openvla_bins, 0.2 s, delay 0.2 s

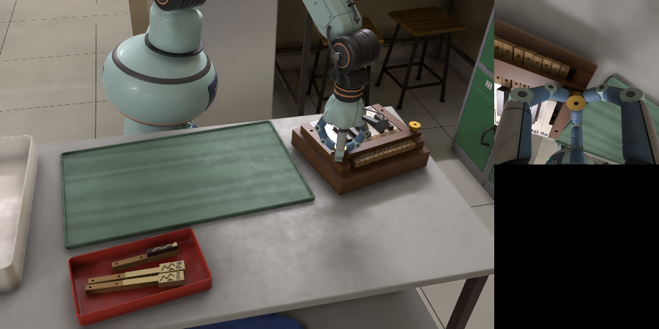R 207 -28 1203, -1 78 63, -95 20 -26, 22, tips 0 -20 132, 17 10 132, -15 9 132. Base. Camera 818, 1 -78 -63

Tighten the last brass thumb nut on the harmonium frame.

128 128 128 127 159 153 12 128 128 128 128 128 128 128 128 128 128 128 128
